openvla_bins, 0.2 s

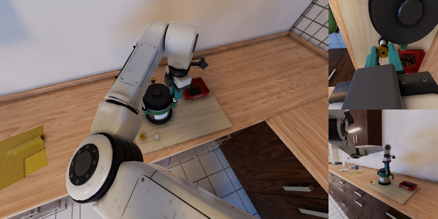R 48 -64 511, 0 52 86, -46 -76 46, 23. Base. Head -14 59. Camera 601, 0 -52 -86

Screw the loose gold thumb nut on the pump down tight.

128 128 128 128 132 134 0 128 128 128 128 128
